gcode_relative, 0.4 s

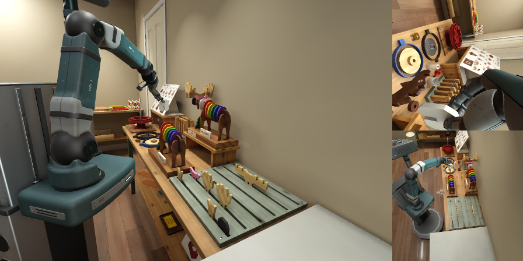R 74 600 1133, 48 39 -79, -64 77 0, 4, tips 15 36 125, 25 54 126, 7 56 125. Base. Camera 519 -421 1254, -22 94 -26, 97 23 3

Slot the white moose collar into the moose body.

G91 G1 X-3.2 Y-3.9 Z-44.3 A0.9 B0.3 C0.0 S0.0
M100 (middle) 0.5 1.0 1.2
M100 (base) 0.1 0.0 -0.1
